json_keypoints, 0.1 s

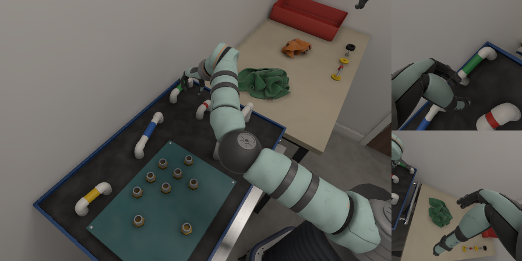R 433 5 403, 0 -1 -100, 100 0 0, 81, tips 13 -10 103, 18 89 104, 3 90 105. L 679 334 69, 0 0 -100, -85 -52 0, 33, tips 12 -16 105, 18 -63 105, 4 -62 105. Base. Camera 129 637 645, 53 -32 -79, -44 -90 7
{"right": {"points": [433.2, 5.8, 522.9, 382.4, 4.9, 403.1, 483.0, 5.1, 402.7], "thumb": [12.6, -10.3, 103.3], "index": [17.8, 89.0, 104.3], "middle": [3.4, 89.6, 105.3]}, "left": {"points": [678.7, 333.3, 189.4, 656.3, 319.6, 69.3, 702.0, 347.4, 69.6], "thumb": [12.3, -16.4, 104.5], "index": [17.7, -62.6, 105.1], "middle": [3.5, -62.4, 104.8]}, "base": [0.0, 0.0, 0.000]}

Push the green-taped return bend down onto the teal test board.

{"right": {"points": [433.3, 5.9, 522.9, 382.6, 5.0, 403.1, 483.2, 5.2, 402.7]}, "left": {"points": [679.6, 332.2, 189.4, 657.6, 319.2, 69.1, 703.5, 347.1, 69.7], "thumb": [12.3, -16.1, 104.5], "index": [17.7, -62.8, 105.2], "middle": [3.5, -62.6, 104.9]}, "base": [-0.2, 0.0, 0.000]}
